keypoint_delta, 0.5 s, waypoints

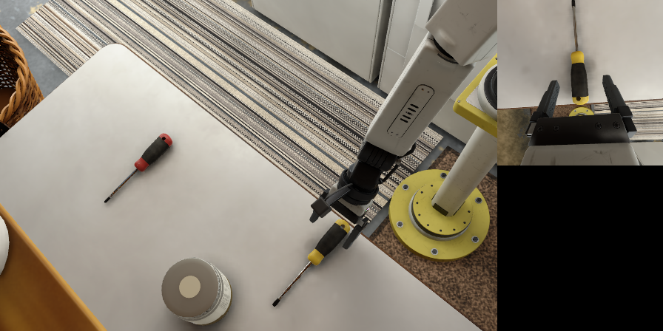R 26 867 245, -43 78 -46, -73 0 68, 68. Camera 927, -14 90 40, 99 15 0

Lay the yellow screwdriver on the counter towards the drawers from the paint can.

R498540488496501503498500505
